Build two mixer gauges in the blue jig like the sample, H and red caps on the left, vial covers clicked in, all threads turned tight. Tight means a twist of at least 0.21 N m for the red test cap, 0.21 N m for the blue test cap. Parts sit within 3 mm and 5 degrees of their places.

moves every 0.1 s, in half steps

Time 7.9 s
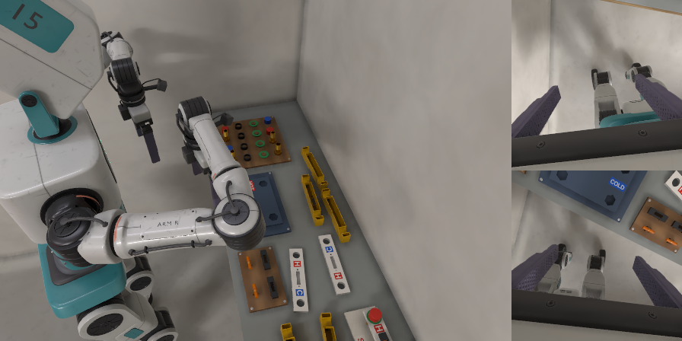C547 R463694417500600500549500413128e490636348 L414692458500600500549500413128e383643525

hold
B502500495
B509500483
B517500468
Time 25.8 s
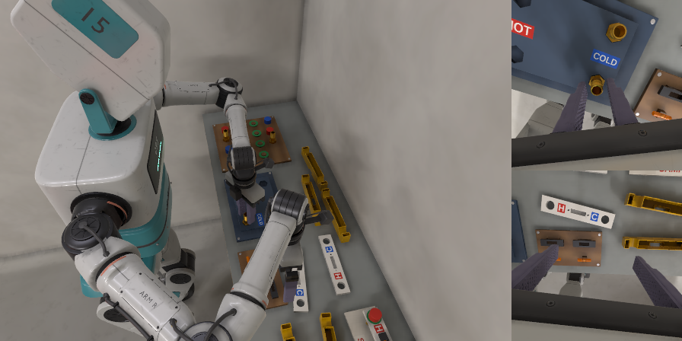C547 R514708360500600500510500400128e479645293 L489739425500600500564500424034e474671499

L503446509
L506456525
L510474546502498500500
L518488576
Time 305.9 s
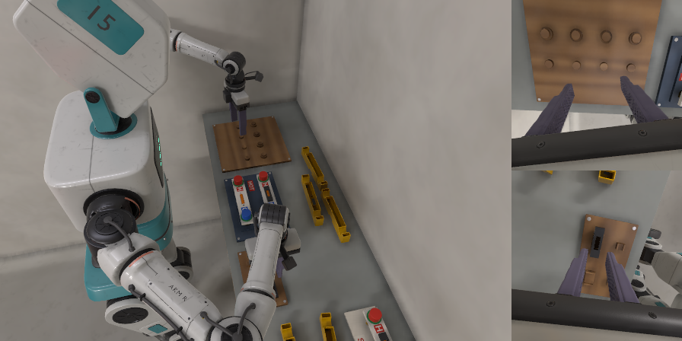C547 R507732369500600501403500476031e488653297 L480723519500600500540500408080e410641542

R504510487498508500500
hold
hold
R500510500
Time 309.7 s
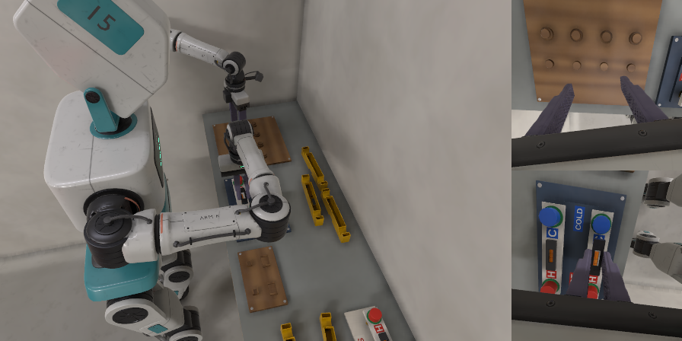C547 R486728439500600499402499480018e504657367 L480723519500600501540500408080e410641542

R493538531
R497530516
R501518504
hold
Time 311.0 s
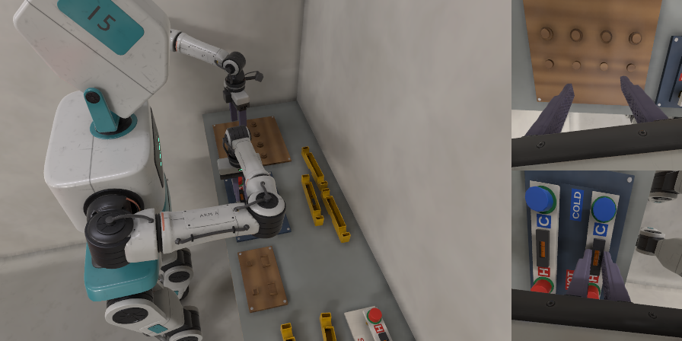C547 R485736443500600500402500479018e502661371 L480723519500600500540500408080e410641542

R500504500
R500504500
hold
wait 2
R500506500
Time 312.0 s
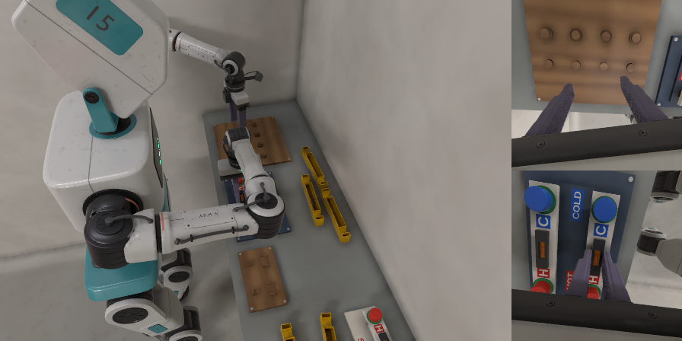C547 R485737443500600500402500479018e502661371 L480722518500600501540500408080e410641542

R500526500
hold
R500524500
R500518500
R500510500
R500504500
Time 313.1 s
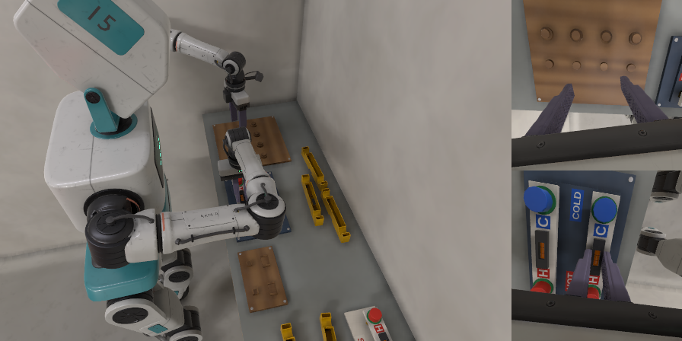C547 R485737443500600500402500479018e502661370 L480722519500600500540500408080e410641542

hold
hold
hold
hold
hold
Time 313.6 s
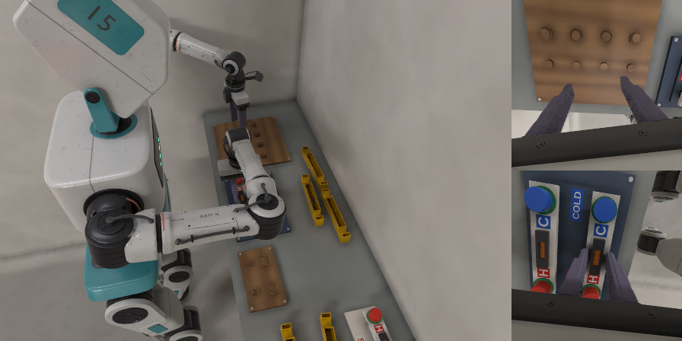C547 R485737443500600500402500479030e502661370 L480722519500600500540500408080e410641542

R500496500
R500492500500500500540
R500484500498500500540
R501476496498500500540
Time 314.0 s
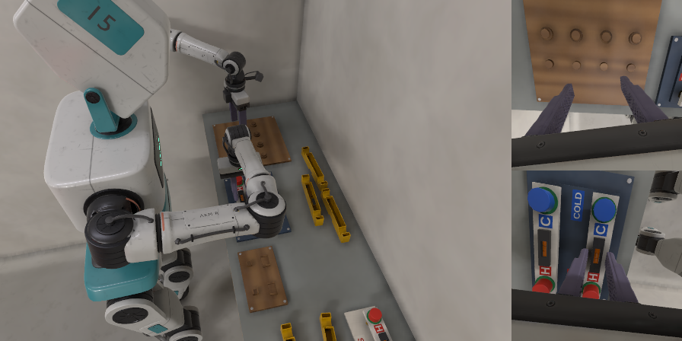C547 R485734443500600500402500479030e502660370 L480723519500600500540500408080e410641542

R507466485500500500540
R514458468500500502540
R525452445500500502521
R535450425
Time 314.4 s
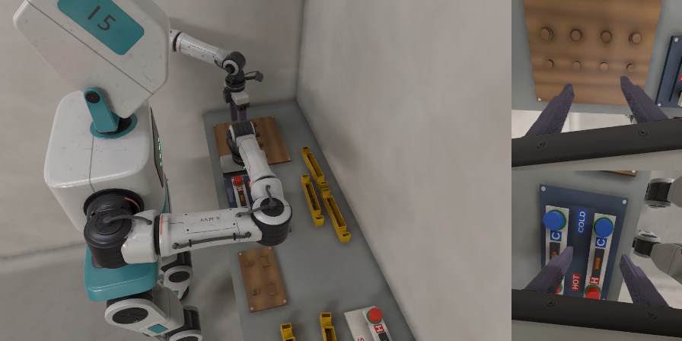C547 R489725434500600500402500479080e505655363 L480723519500600500540500408080e410641542

R544450406
R548454395e506466392
R549460391 Le500498500
R546466396
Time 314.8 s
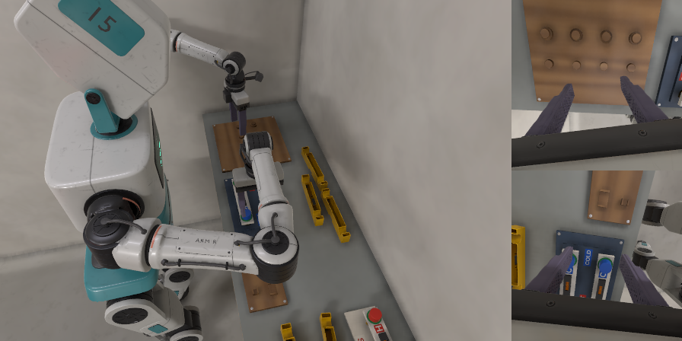C547 R500715411500600501402500479080e506648338 L480722519500600500540500408080e410641542

R539472413
R532480432
R522486455
R513492474
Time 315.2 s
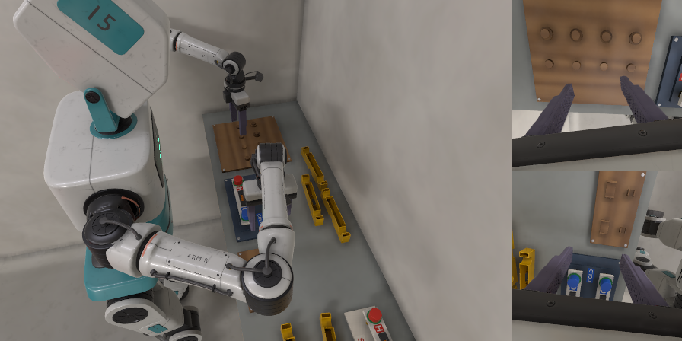C547 R506711397499600500402499479080e502646323 L480723519500600500540500408080e410641542

R506498489
hold
R500500500
hold
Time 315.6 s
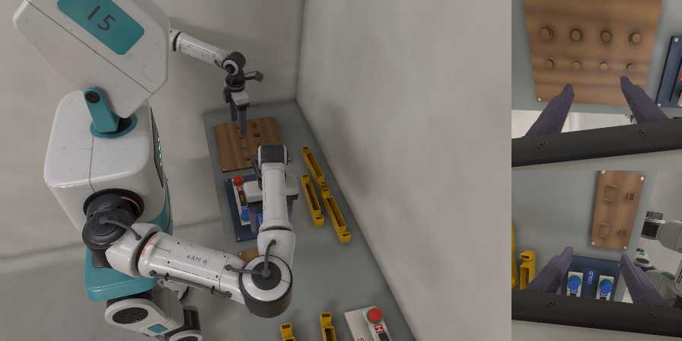C547 R506710397499600500402499479080e502646322 L480723519500600500540500408080e410641542

hold
hold
hold
hold
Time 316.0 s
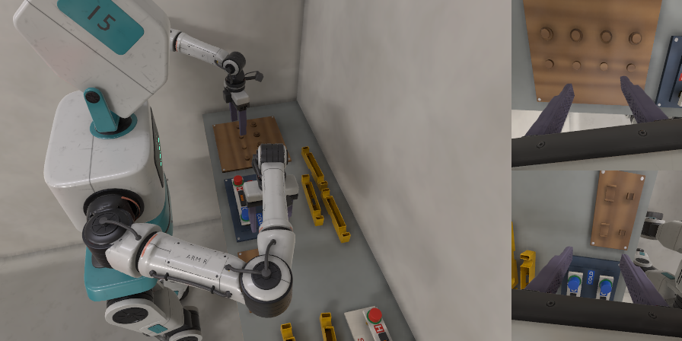C547 R506710397499600500402499479080e502646322 L480723519500600500540500408080e410641542

done
